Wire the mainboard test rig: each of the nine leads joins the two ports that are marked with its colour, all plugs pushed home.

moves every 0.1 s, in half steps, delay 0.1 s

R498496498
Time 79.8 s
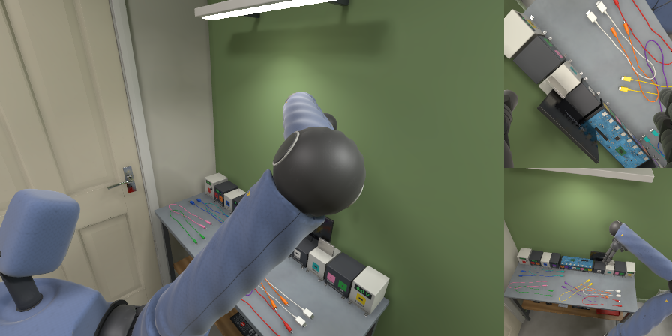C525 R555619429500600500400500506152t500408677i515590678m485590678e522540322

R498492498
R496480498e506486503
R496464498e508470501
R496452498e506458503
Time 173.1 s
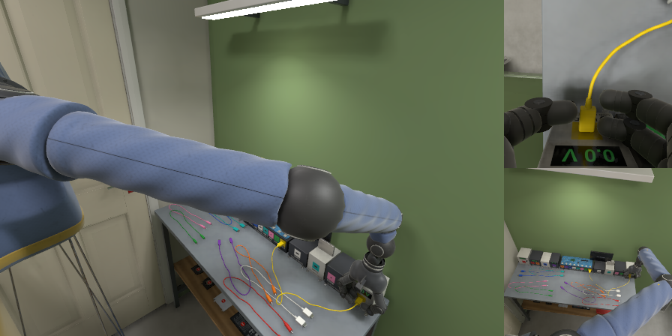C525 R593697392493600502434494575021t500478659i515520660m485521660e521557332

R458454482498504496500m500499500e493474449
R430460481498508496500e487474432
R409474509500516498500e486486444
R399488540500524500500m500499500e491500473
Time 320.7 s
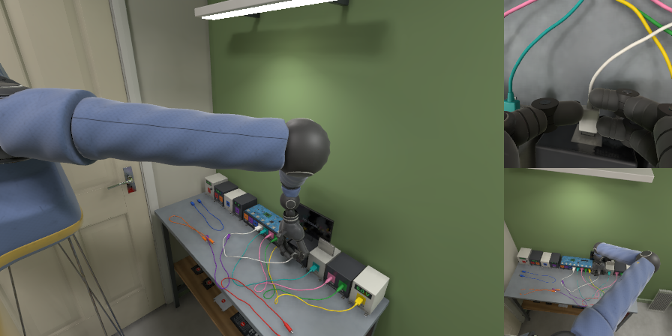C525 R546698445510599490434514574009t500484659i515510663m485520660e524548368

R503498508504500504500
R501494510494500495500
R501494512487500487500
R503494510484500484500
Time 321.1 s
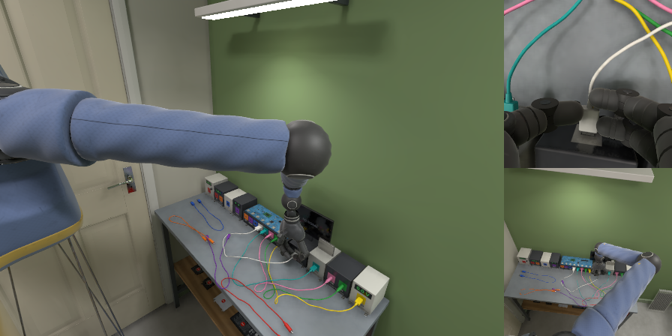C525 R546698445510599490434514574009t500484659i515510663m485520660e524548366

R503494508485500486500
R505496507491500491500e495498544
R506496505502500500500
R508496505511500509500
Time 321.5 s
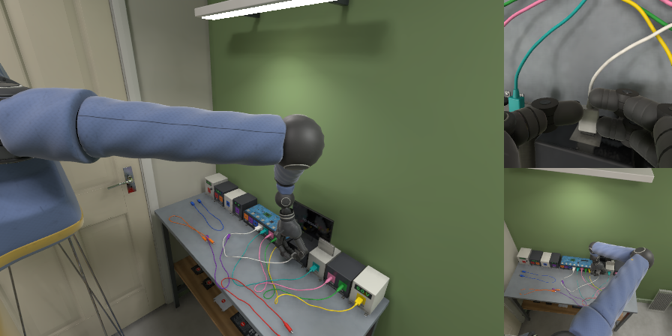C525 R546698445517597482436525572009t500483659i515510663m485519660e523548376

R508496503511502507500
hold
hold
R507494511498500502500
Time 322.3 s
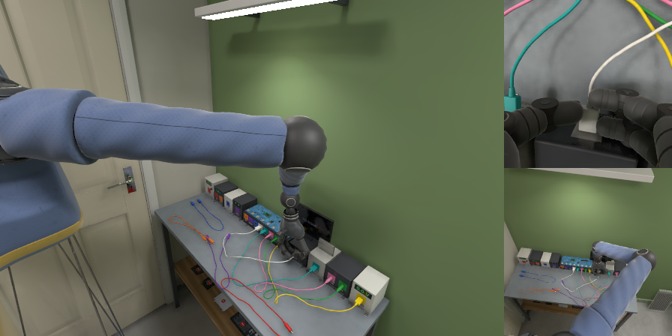C525 R547698446511598486435518574009t500484659i515510663m485520660e524548372

hold
hold
R505496507
R500496502500500500500t500522485i500479486
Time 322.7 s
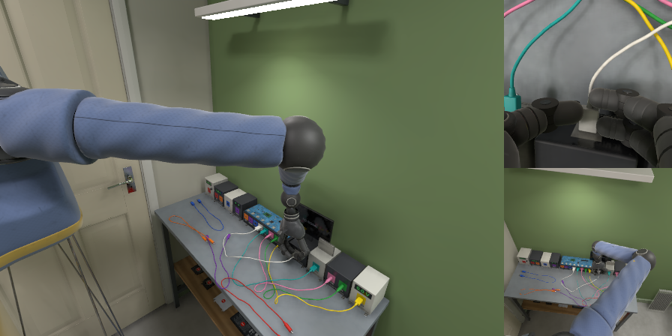C525 R547698446511598485435518574009t500484659i515510663m485520660e524548373

Rt500515490i500487490m500485493
R500496502t500503497i500501495m500495498
Rt500494500i500511497m500502500
Rt500492500i500513497
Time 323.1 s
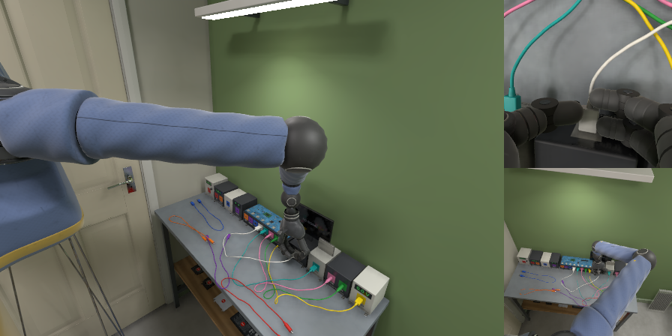C525 R547698446510598485435518574010t500483658i515512662m485520660e524548373

Rt500492501i500511499m500503500
Rt500496500i500505500m500503500
Rt500499500
R496492500t500501500i500499501
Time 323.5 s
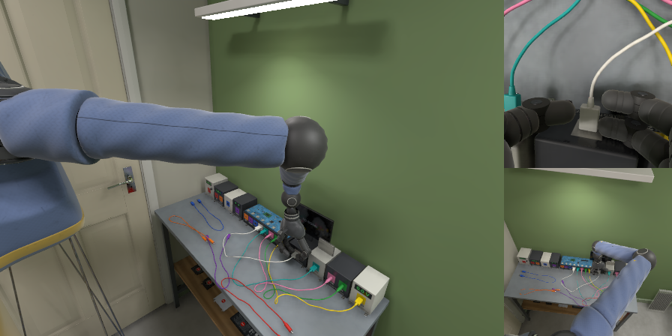C525 R547698446510598486435518574024t500476659i515523660m485522660e524547373

R488478497
R479462492504500502500
R457458484509496507500
R437466483511492509500
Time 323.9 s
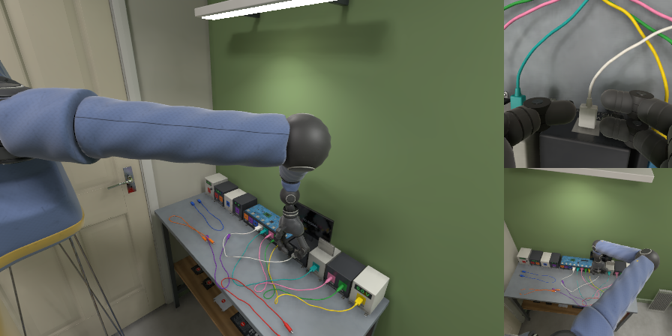C525 R544693445509599488434515574024t500477659i515522660m485523660e524545369

R422478520509482507500m500498500e501490488
R413490561506472505500
R409496585502466504500
R409500587500466502500e492510580
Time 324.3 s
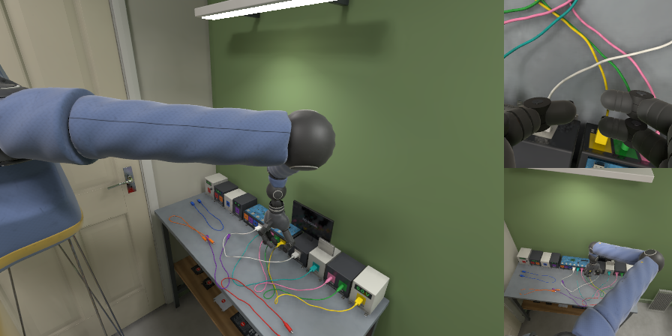C525 R527689453506600495423508563023t500477659i515522660m485522660e525543366

R409498583502466502500e489506583
R409496581502466502500e487504583
R411496581502466502500e485506583
R411494583502466502500e481506587
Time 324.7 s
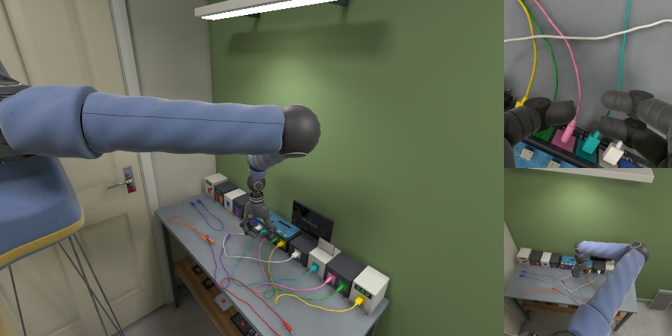C525 R508690471506600497409507541023t500477659i515522660m485521660e523543383

R411496583500466502500e477506588
R411496585500468502500e473506590
R409498585502468502500e469510589
R409496583502466502500e465510589
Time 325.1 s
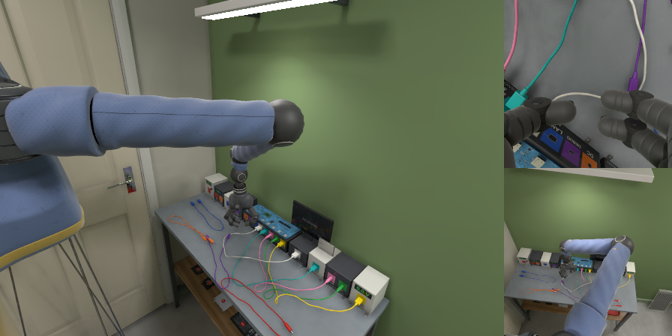C525 R489689490505600498402505517023t500477659i515522660m485521660e517544403

R411496583502466502500e460506590
R411496583502466500500
R411496583500466500500
R411496585500466502500
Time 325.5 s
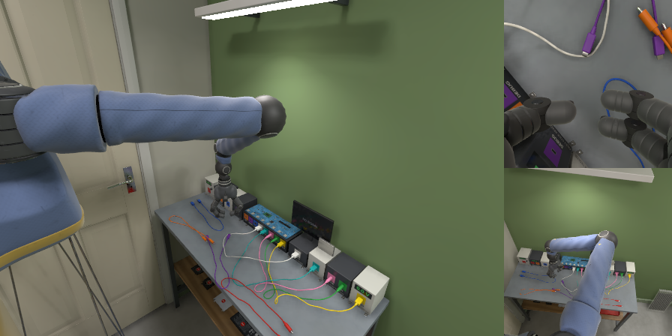C525 R470689508504600500401504491023t500477659i515522660m485521660e509545424

R411498585502466502500e443506589
R411498583502468502500e439502586
R411496583500468502500e433504586
R411496583500466502500e427508587
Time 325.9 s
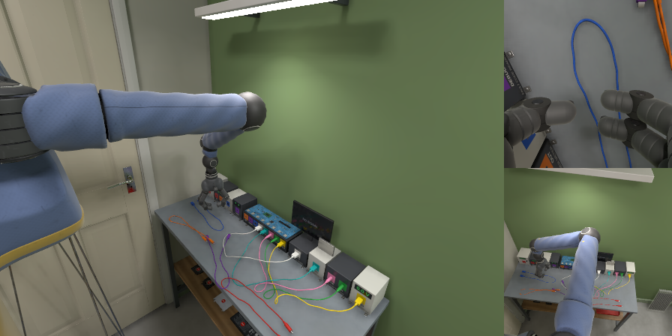C525 R451689527502600500406502466023t500477659i515522660m485521660e496546444

R411498583500466500500e423506581
R411496585502466500500e417506582
R411496585502466502500e413508579
R411498581500468502500e408506575
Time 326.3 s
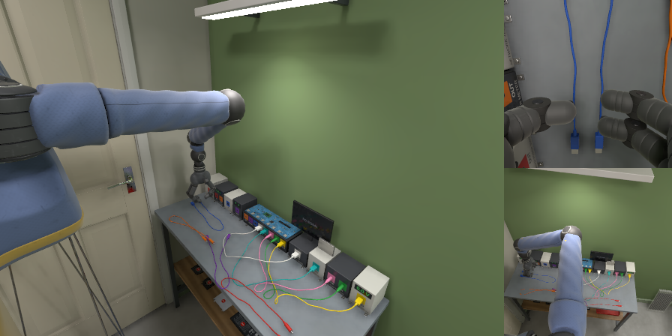C525 R432689546501600500418501443023t500477659i515522660m485521660e479546462

R416498578500470500500
R424496571500472500500
R442496554502478500500
R460496536502484500500
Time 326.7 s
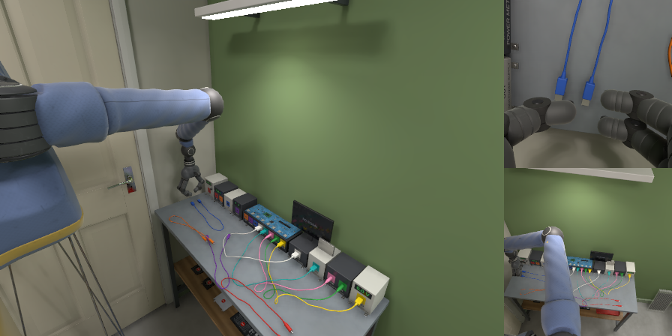C525 R415689562500600499432500427023t500477659i515522660m485521660e459547477

R478498516
hold
R500498498
hold
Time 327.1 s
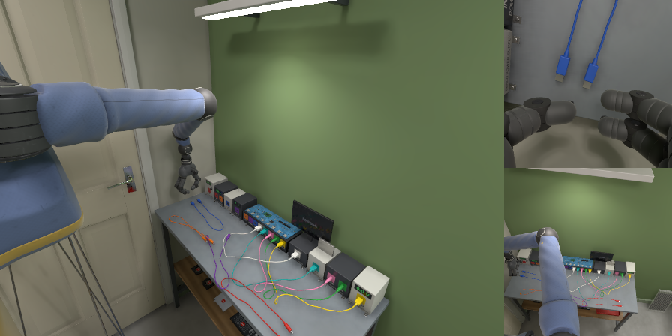C525 R411689566500600500436500423023t500477659i515522660m485521660e453547481

hold
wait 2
R500498498
hold
hold
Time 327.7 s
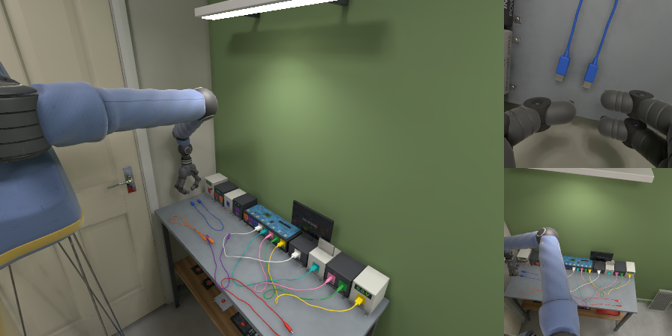C525 R411689566500600500436500423023t500477659i515522660m485521660e453547480

hold
R503508494500508498500
R507520489502518498500
R512532481504526496500
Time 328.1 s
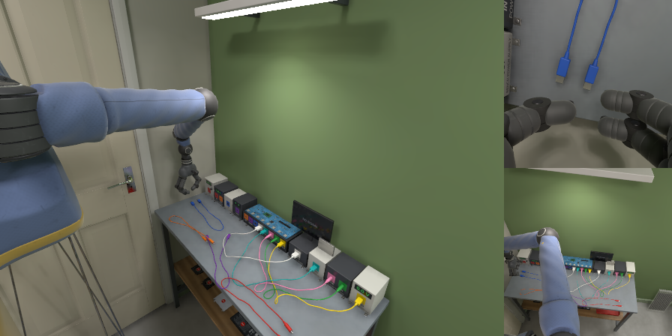C525 R412690565500600500434500425023t500477659i515522660m485521660e453548480

R516538478505532494500
R514542477505534494500
R512542479505532494500
R508538485502522496500
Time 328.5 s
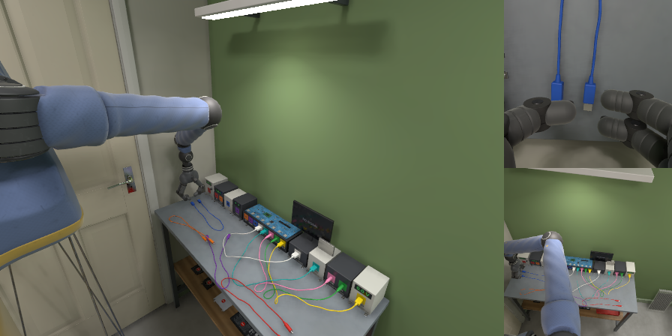C525 R415698561504600503419505441023t500477659i515522660m485521660e457556477

R503534492500510498500
R500526498
R496520500
R496508500
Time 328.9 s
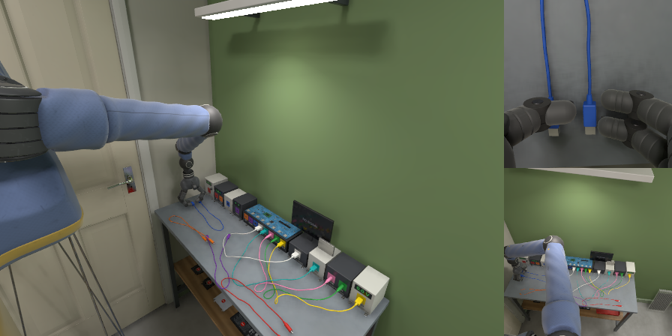C525 R417706559506600503413506450023t500477659i515522660m485521660e457562476

Re494500503
hold
Rt500505500i500495500m500495500
hold
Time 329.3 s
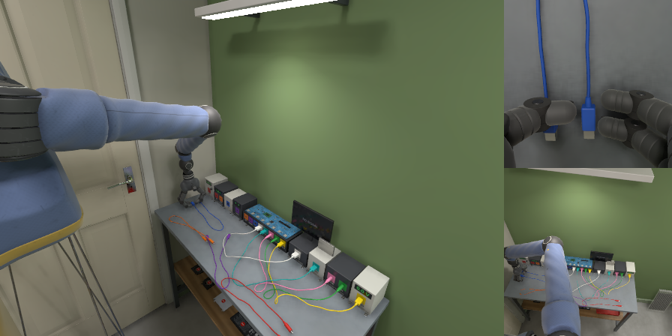C525 R417707559506600503414507450022t500477659i515522660m485521660e456562476

Ri500494500m500495500
Rt500503500i500494500m500495500
Rt500503500i500495500m500495500
Rt500498500i500494500m500500499
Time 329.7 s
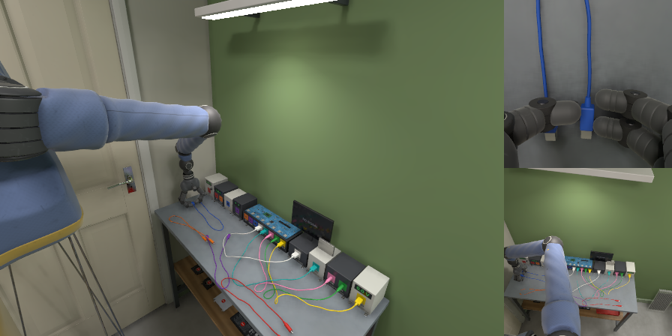C525 R417707559506600503414507450012t500482659i515515661m485516660e456562476

Ri500494500m500501500
Ri500494500
Rt500508496i500495496m500493497
Rt500517491i500491492m500487493
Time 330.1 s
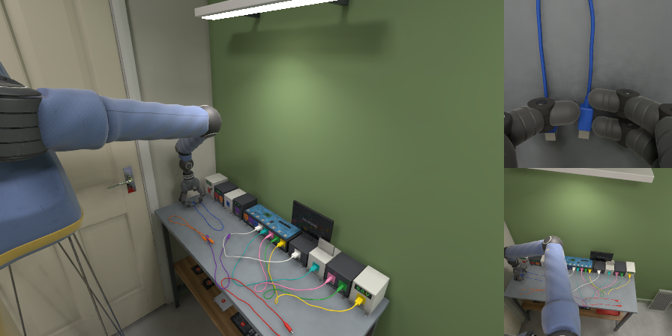C525 R417707559506600503414507450010t500480659i515509661m485516660e456562476

Rt500522487i500486489m500482490
Rt500519488
Rt500520488i500483489
hold
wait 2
